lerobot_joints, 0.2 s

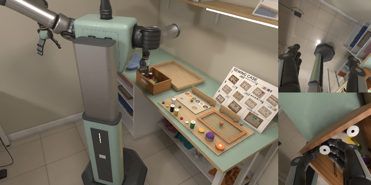R joints 84 19 -115 79 -59 3 -136, 549 -92 86, -3 9 -100, 29 -95 -10, 24, tips 0 -21 145, 23 16 146, 0 20 147, -23 16 146. L joints 43 138 -52 136 -66 24 -101, 198 527 370, 1 0 -100, 90 -43 1, 126, tips 0 76 145, 23 -74 147, 0 -74 147, -23 -74 147. Torso joints 859. Base. Camera -934 -436 917, 80 20 -56, 26 -97 2
{"right_j1.pos": 84.0, "right_j2.pos": 19.3, "right_j3.pos": -114.6, "right_j4.pos": 79.0, "right_j5.pos": -59.0, "right_j6.pos": 3.4, "right_j7.pos": -136.0, "right_grip.pos": 19, "right_thumb_x.pos": 0.0, "right_thumb_y.pos": -20.8, "right_thumb_z.pos": 145.1, "right_index_x.pos": 23.0, "right_index_y.pos": 16.4, "right_index_z.pos": 145.9, "right_middle_x.pos": 0.0, "right_middle_y.pos": 20.4, "right_middle_z.pos": 146.5, "right_ring_x.pos": -23.0, "right_ring_y.pos": 16.4, "right_ring_z.pos": 145.9, "left_j1.pos": 43.3, "left_j2.pos": 138.2, "left_j3.pos": -52.1, "left_j4.pos": 135.7, "left_j5.pos": -66.2, "left_j6.pos": 24.0, "left_j7.pos": -101.4, "left_grip.pos": 100, "left_thumb_x.pos": 0.0, "left_thumb_y.pos": 75.7, "left_thumb_z.pos": 144.9, "left_index_x.pos": 23.0, "left_index_y.pos": -74.1, "left_index_z.pos": 146.5, "left_middle_x.pos": 0.0, "left_middle_y.pos": -74.1, "left_middle_z.pos": 146.5, "left_ring_x.pos": -23.0, "left_ring_y.pos": -74.1, "left_ring_z.pos": 146.5, "t1.pos": 858.8, "forward.pos": 0.0, "left.pos": 0.0, "turn_left.pos": 0.0}

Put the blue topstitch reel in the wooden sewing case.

{"right_j1.pos": 82.4, "right_j2.pos": 21.7, "right_j3.pos": -113.8, "right_j4.pos": 78.2, "right_j5.pos": -55.9, "right_j6.pos": 6.2, "right_j7.pos": -139.0, "right_grip.pos": 7, "right_thumb_x.pos": 0.0, "right_thumb_y.pos": -16.8, "right_thumb_z.pos": 144.1, "right_index_x.pos": 23.0, "right_index_y.pos": 16.1, "right_index_z.pos": 145.8, "right_middle_x.pos": 0.0, "right_middle_y.pos": 16.4, "right_middle_z.pos": 145.5, "right_ring_x.pos": -23.0, "right_ring_y.pos": 16.1, "right_ring_z.pos": 145.8, "left_j1.pos": 43.3, "left_j2.pos": 138.2, "left_j3.pos": -52.2, "left_j4.pos": 135.6, "left_j5.pos": -66.2, "left_j6.pos": 24.0, "left_j7.pos": -101.5, "left_grip.pos": 100, "left_thumb_x.pos": 0.0, "left_thumb_y.pos": 75.7, "left_thumb_z.pos": 144.9, "left_index_x.pos": 23.0, "left_index_y.pos": -74.1, "left_index_z.pos": 146.5, "left_middle_x.pos": 0.0, "left_middle_y.pos": -74.1, "left_middle_z.pos": 146.5, "left_ring_x.pos": -23.0, "left_ring_y.pos": -74.1, "left_ring_z.pos": 146.5, "t1.pos": 858.7, "forward.pos": -0.1, "left.pos": 0.0, "turn_left.pos": 0.0}
